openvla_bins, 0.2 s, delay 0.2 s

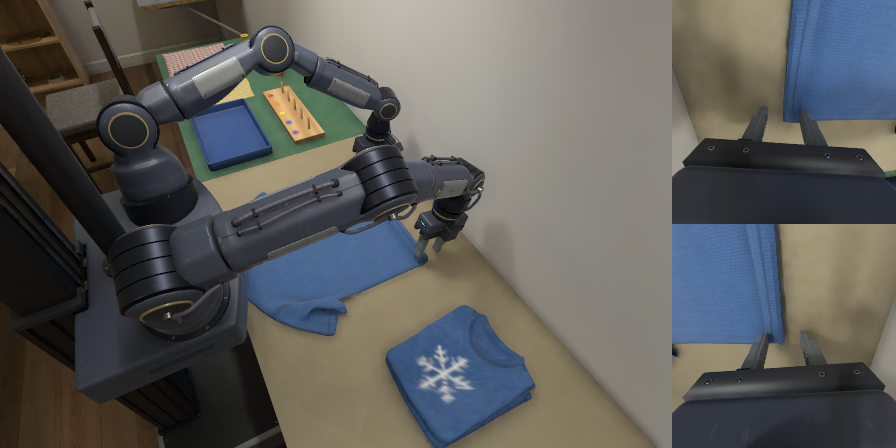R 229 63 936, -15 71 69, 89 -20 40, 46. L 94 -152 1126, -15 70 70, -89 21 -40, 46. Base. Camera 1559, -2 -66 -75

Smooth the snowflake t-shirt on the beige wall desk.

130 126 128 130 131 125 106 131 127 128 130 131 125 106 128 128 128
